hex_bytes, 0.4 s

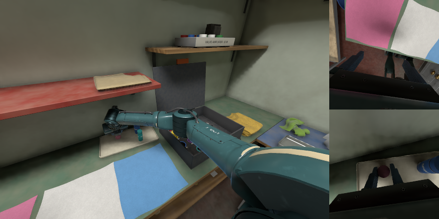R -273 451 523, -27 82 50, 87 -1 49, 33. L -390 287 15, 0 100 0, 84 0 55, 110. Base. Head -33 30. Camera 497, 0 50 87, 100 0 0

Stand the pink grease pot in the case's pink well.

80F7FD7ED800800800C84800800800800800800000800800800800800
